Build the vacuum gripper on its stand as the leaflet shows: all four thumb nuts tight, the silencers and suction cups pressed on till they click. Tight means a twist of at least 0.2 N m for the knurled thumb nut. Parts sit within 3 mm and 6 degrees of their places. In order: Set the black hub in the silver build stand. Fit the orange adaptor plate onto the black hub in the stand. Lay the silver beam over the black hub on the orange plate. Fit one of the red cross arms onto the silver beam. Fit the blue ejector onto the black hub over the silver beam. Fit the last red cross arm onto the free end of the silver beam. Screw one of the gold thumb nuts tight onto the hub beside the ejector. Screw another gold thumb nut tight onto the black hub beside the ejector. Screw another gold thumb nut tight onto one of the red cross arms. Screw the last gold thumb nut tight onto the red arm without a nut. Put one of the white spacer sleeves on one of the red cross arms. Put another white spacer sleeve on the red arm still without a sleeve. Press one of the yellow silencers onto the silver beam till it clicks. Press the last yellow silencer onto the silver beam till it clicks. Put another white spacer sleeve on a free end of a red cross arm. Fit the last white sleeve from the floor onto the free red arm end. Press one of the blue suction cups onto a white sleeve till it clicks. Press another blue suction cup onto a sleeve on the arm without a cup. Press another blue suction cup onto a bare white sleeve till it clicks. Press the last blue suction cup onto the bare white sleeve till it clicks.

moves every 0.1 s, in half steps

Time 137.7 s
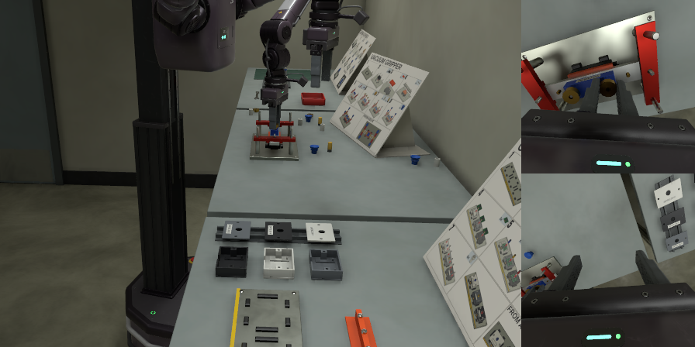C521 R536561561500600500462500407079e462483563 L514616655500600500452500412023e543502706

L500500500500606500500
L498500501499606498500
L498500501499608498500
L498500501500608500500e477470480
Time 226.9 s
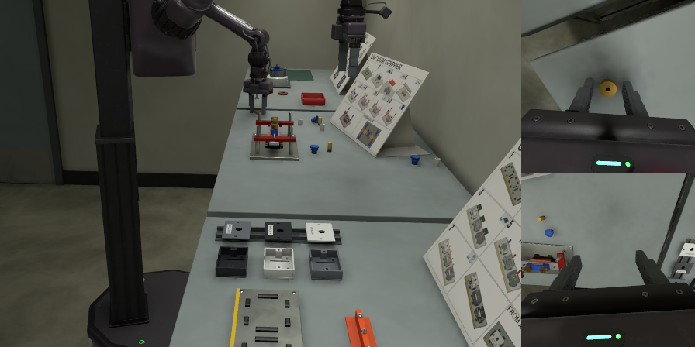C521 R557561594500600500514500401079e492483558 L500635771500600500591500458042e437527783

hold
L498498500
hold
L498498500500500500495
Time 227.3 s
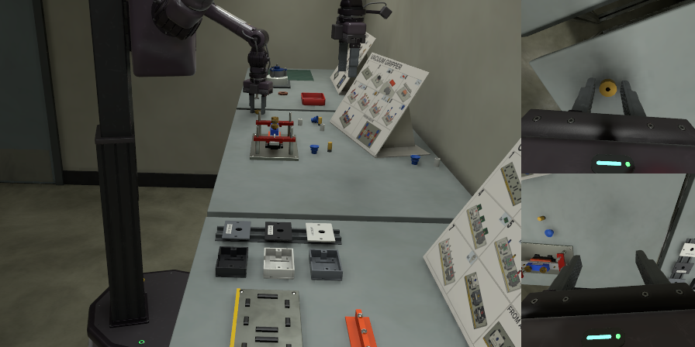C521 R557561594500600500514500401079e492483558 L500635771501600500591499458037e437527783

hold
L498498498500500500495
hold
L498498498500500500495
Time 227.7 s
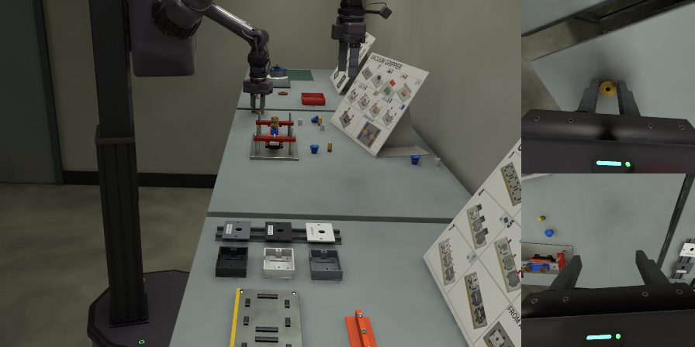C521 R557561594500600500514500401079e492483558 L500635771500600500591500458027e437527783

hold
L498498500500500500495
hold
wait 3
L498476498
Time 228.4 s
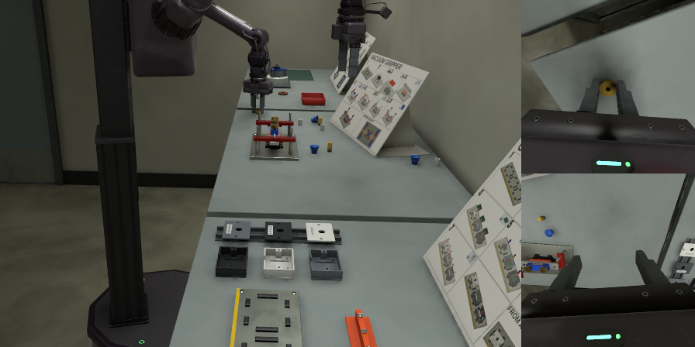C521 R557561595500600500514500401079e492483558 L500634771500600500591500458024e437527783

L498452498
L498442500
L498446498
L499460490500492502500
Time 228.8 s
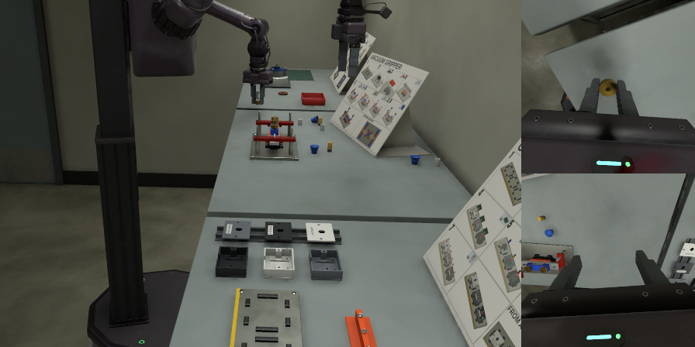C521 R557561594500600500514500401079e492483558 L500624771501600500591499458024e433525784

L501476476500484502500
L503484452500478500500
L504484428500474500500
L505480408500474500500e545490489
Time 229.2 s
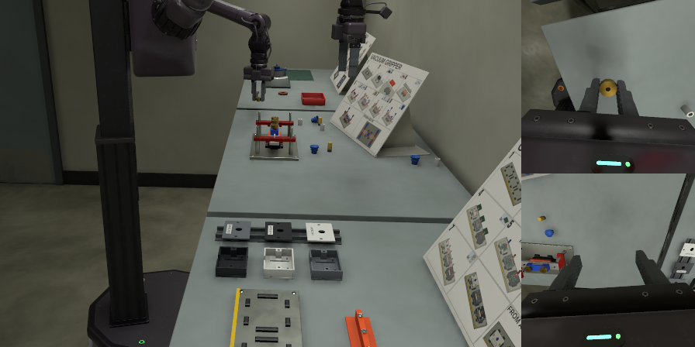C521 R557561595500600500514500401079e492483558 L501619761500600500596500473024e436524783

L506480396500474500500
L508480392500476500500
L506482390500478500500
L506480390500478500500e574482470
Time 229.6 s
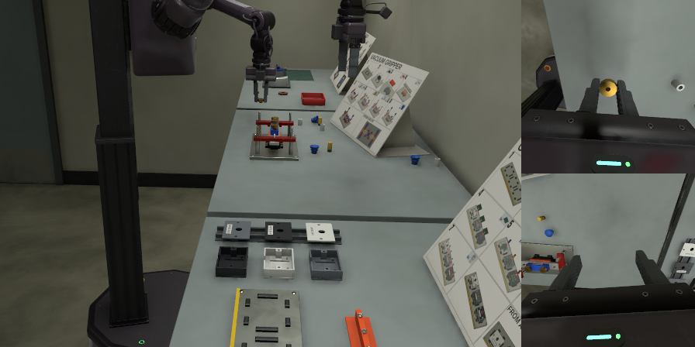C521 R557561594500600500513500401079e492483558 L503615738500600501600500491024e448522780

L506482392498478500500e578472460
L508480392498480500500e581466450
L506480392500480500500e581468443
L506478392500480500500e580466432
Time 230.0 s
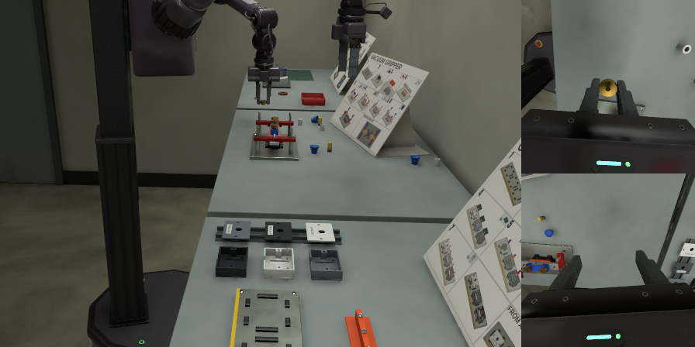C521 R557562594500600500514500401079e492483558 L505611714500600501600500507024e465515769

L508478392498480500500e574466424
L508474394498476500500e566476424
L508472396498468500500e559476417
L508480396498454500500e555484411
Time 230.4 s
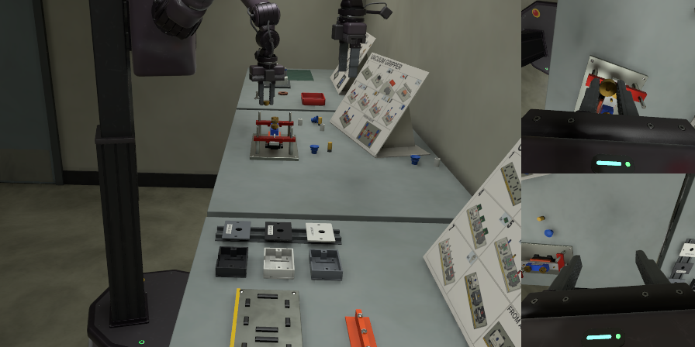C521 R557562594500600500514500401079e492483558 L508606690500600500596500526024e480508752

L510492394500442500500e551490409
L508502392500438500500e548498403
L510508392498438500500e539510406
L508512394498440498500
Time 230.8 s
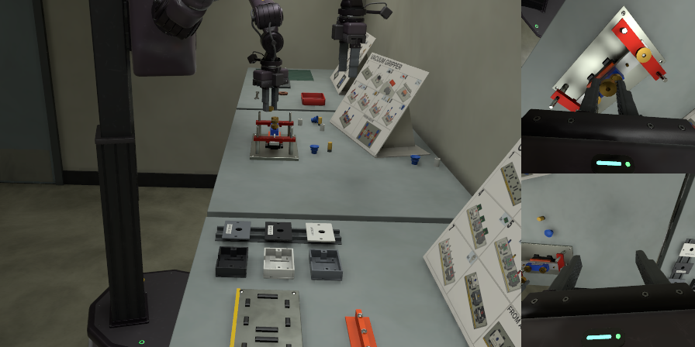C521 R557562594500600500514500401079e492483558 L510606665500600501575500566024e491508730

L508514396500442498500
L507516404498444500500
L505520416498450500500
L503522440500460498500
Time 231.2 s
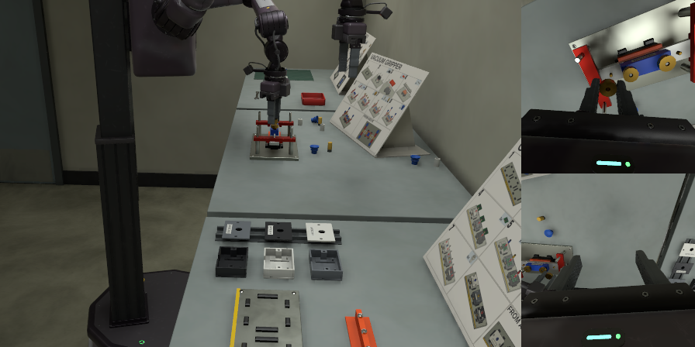C521 R557562594500600500513500401079e492483558 L512610644499600501541500591024e495516711

L502520464500470498500
L499510484498484498500
L498502498
hold
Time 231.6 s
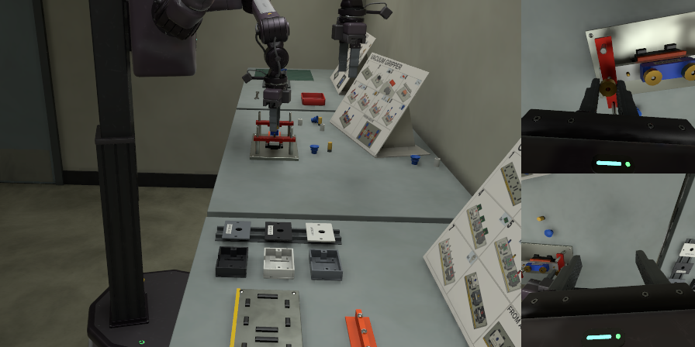C521 R557561594500600500514500401079e492483559 L513613638500600500528500596024e496520706

hold
hold
hold
L496498502
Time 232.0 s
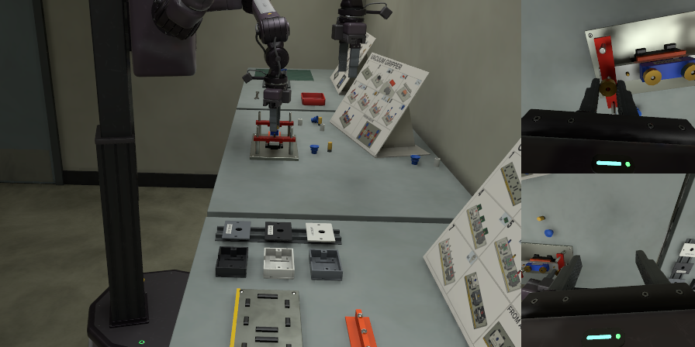C521 R557562594500600500514500401079e492483558 L513613638500600500528500596024e496520706

L496498504
hold
hold
hold
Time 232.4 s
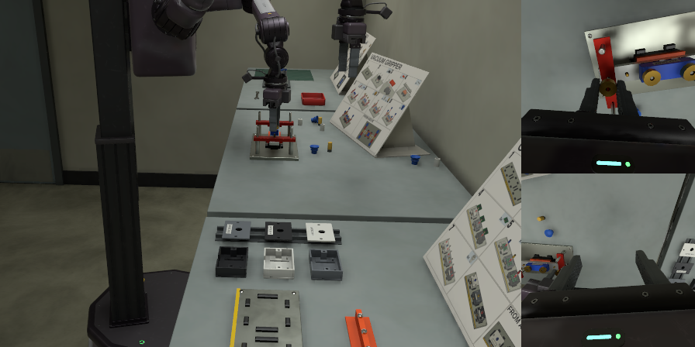C521 R557561594500600500513500401079e492483558 L513613639500600500528500596024e496520706

L498506504500500500490
L498512504
L498512504
L498508504
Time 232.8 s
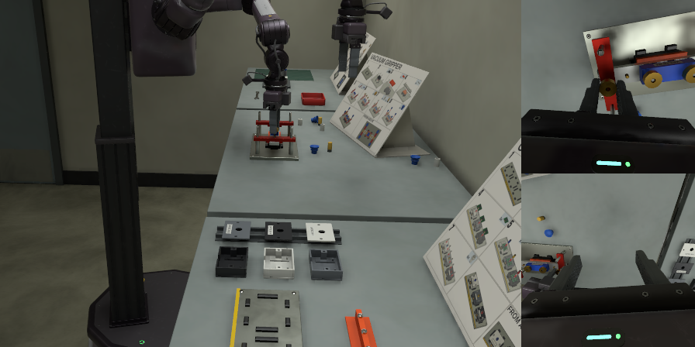C521 R557562594500600500514500401079e492483558 L513615639500600500528500596023e496521706

L498508502
L498508502
hold
hold
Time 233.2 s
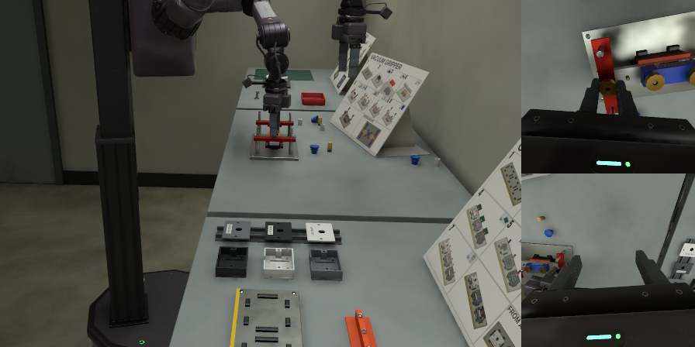C521 R557562594500600500513500401079e492483558 L513617639500600500528500596023e496522706

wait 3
L496498504
hold
hold
L498502506e500498496
L498506506500502502500e500500496
L498506506500516500500e498494492
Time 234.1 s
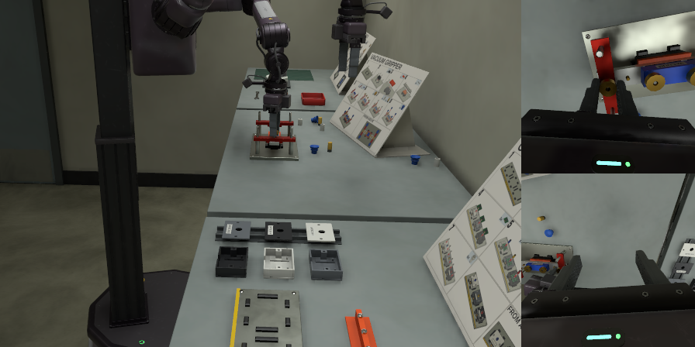C521 R557561594500600500514500401079e492482558 L513617639500600499529501596023e496521706

L498504506502536500500
L498500506502566500500
L498500506502594500500
L498500506502606498500e495468482
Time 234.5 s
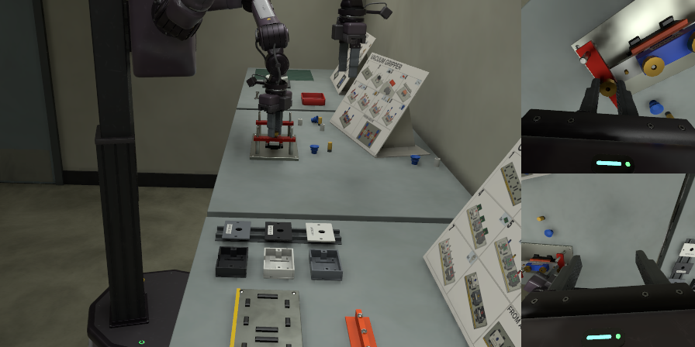C521 R557561594500600500514500401079e492483559 L513618639500600500569501572023e495518705

L498500506500608498500
L498500506502608500500e491464479
L498500504502608500500e493476480
L498500504500608500500e497490490
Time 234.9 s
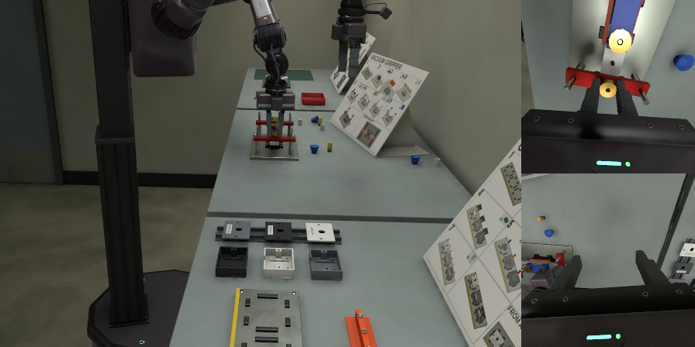C521 R557562594500600500514500401079e492483559 L513618639500600500600500498022e494511702

L496500504500608500500e498496492
L496500504500608498500e500502496
L496500504500608498500e500502496
L496500504500608500500e500502496
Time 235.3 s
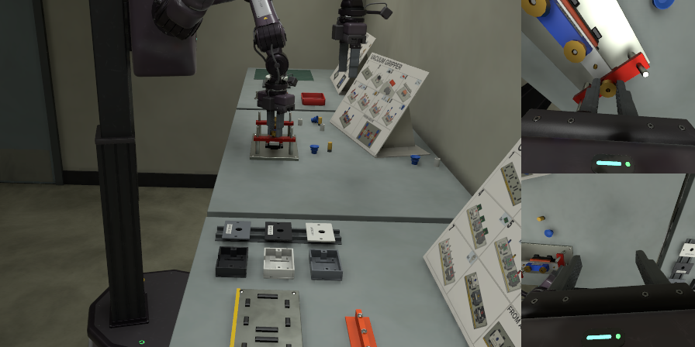C521 R558562594500600500514500401079e492483559 L513618639500600500566500425022e494510701

L494500504500608500500e500504496
L494500506500608498500e502508502
L494500506500608500500e500502496
L494500506500608500500e500502496
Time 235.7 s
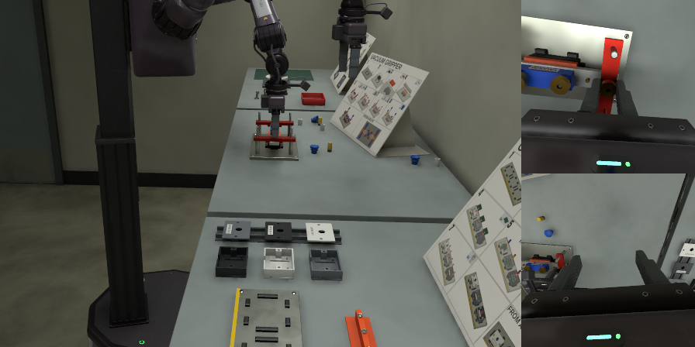C521 R558562594500600500513500401079e492483558 L513618639500600500490500401022e494510701

L494500506500608500500e500504498
L494500508502606500500e500502498
L494500508502606500500e500502498
L494500508502608500500e502508500
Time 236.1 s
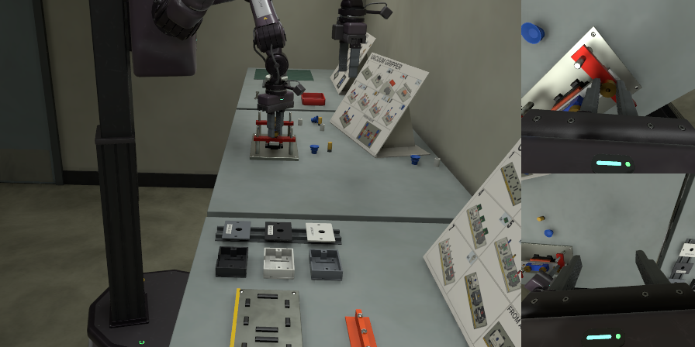C521 R557562594500600500513500401079e492483559 L513618639500600500421500439022e494510701

L495500510502608500500e500502496
L495498510502608500500e498496494
L495498510502608500500e500502498
L497500510502606500500e500502498
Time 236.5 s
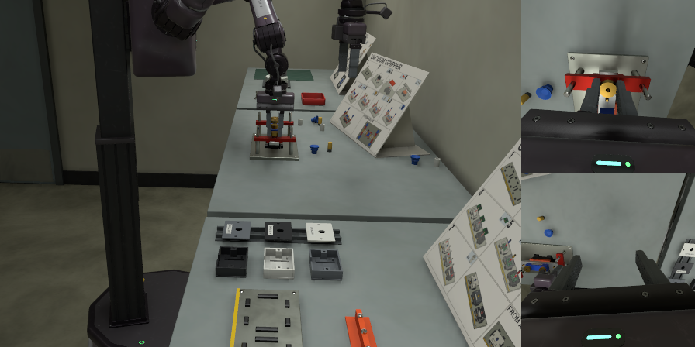C521 R557562594500600500513500401079e492483559 L513618638500600500402500518022e494510701

L497500510502606498500e498496494
L497500510500608498500e500502496
L498500508502598500510e498496494
L500500508502554500509e497492490
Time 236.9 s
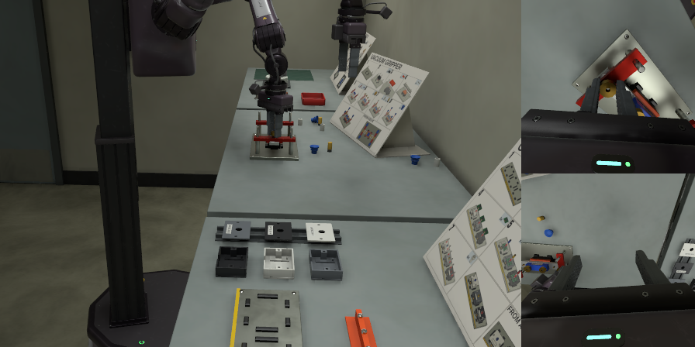C521 R557561594500600500514500401079e492483559 L513618639500600500444500583022e493509701

L500498508502502500500e500502496
L498498506500448498500e506520506
L496500500500410498500
L498500500500394500500
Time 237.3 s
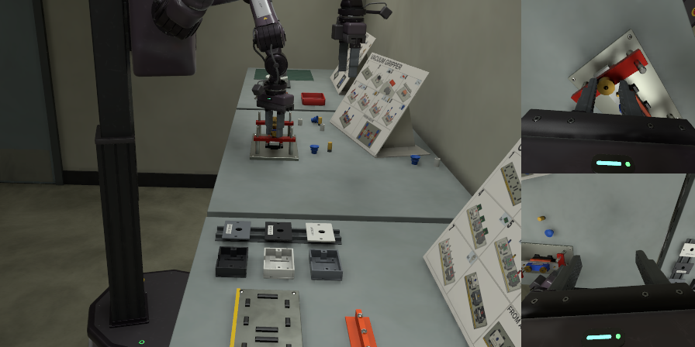C521 R557562594500600500514500401079e492483559 L513618640500600500421500561031e494512702

L498498500500392500500
L498498502500392500500
L498498502500392500500
L498498502500392500500
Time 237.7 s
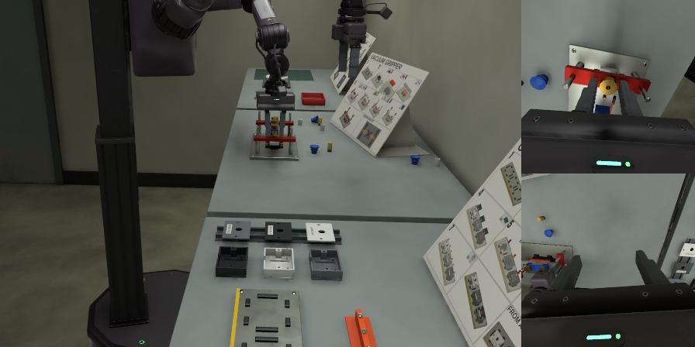C521 R557562594500600500513500401079e492483558 L513618639500600500401500483031e496520706

L498500502500394500500e502514504
L496500502500394500500e500502498
L496498502500392498500e500498498
L496498502500392498500e500498498
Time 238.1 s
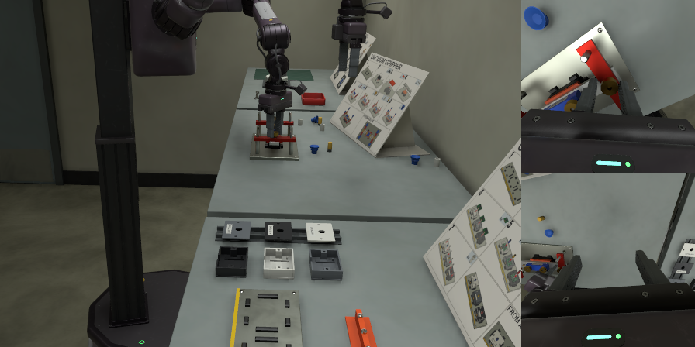C521 R557561594500600500514500401079e492482558 L513618640500600500446500416031e496522706

L498498502500392500500e500504498
L498498502500392500500e498500492
L498498502500392500500e500502498
L498498502500392500500e500498498
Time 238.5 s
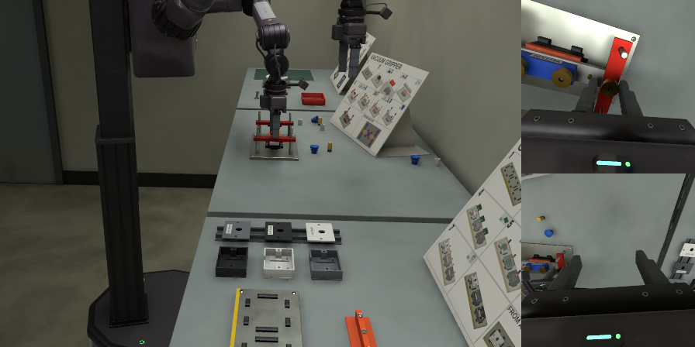C521 R557562594500600500514500401079e492483559 L513618640500600500525500403031e496522706

L498500502500392500500e500498496
L496500500500394500500e500504496
L496498500500394500500e500498498
L498498502500392500500e500502498
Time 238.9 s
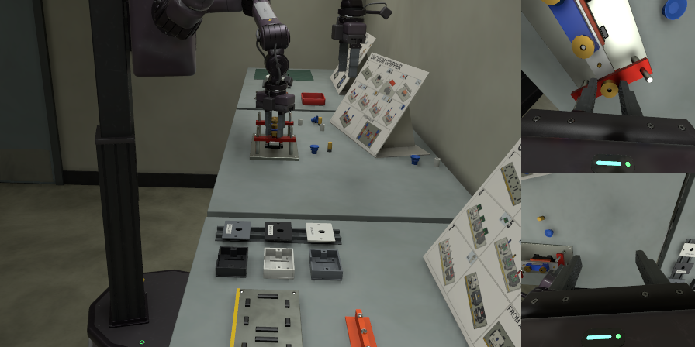C521 R557562594500600500514500401079e492483558 L513618639500600500588500453031e496522706

L498498502500392500500e500502498
L498500502500392500500e500508498
L498498502500392500500e500504498
L498498502500392500500e500496498
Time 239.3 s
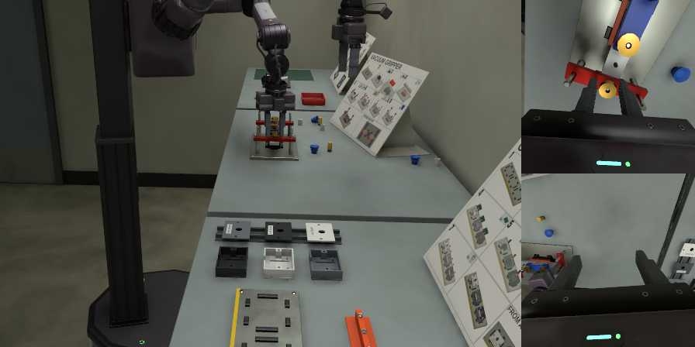C521 R557561594500600500514500401079e492483559 L513618640500600500594500534031e496522706

L498498502500394500500e500504498
L496498502500394500500e500506498
L496500502500398500469e500504498
L496500502500432500500
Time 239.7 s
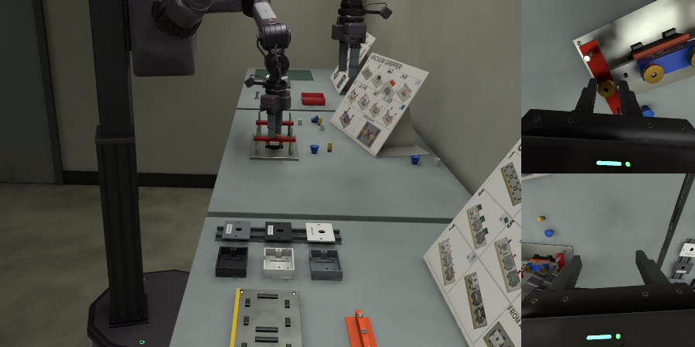C521 R557562594500600500514500401079e492483558 L513618640500600500541500591031e496523706

L498498500500468500500
L498498502
hold
hold
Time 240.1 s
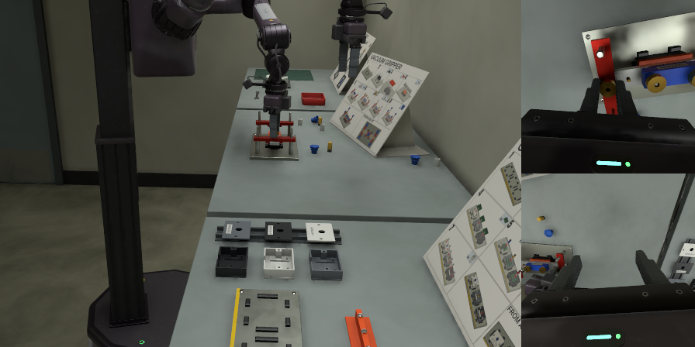C521 R557562594500600500513500401079e492483558 L513618639500600500528500596022e496524706

hold
hold
hold
L498500506500516500500
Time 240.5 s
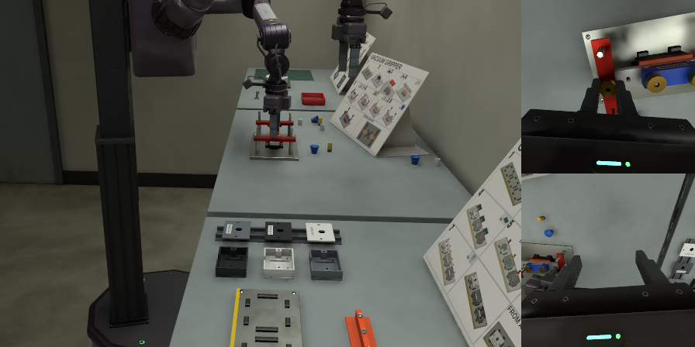C521 R557562594500600500514500401079e492483559 L513618639500600500529500596022e496524706

L498500506500538500500
L498500506500568498500e498480492
L498500506500596498500
L498500506500606500500e495464482
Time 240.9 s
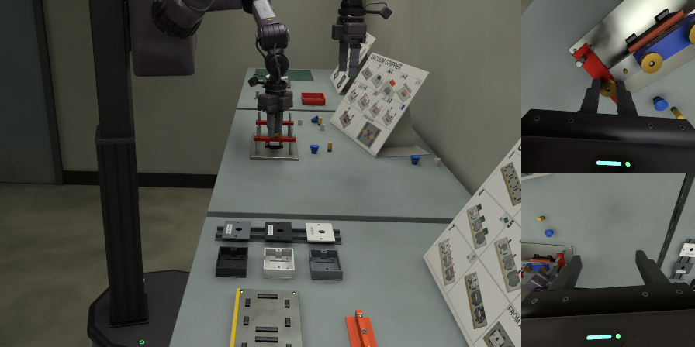C521 R557562594500600500514500401079e492483559 L513618639500600500576500565022e496520706

L498500504500608500500
L498500504500610500500
L496500504500610498500
L496500504500608498500
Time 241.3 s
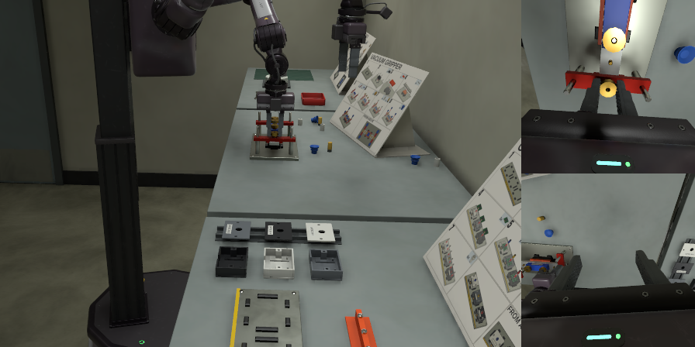C521 R557562594500600500514500401079e492483559 L513618639500600500599500488022e494512702

L498500504500608500500e497488490
L496500504500608500500e500502498
L496500506500608498500e500504496
L496500506500608498500e498498492
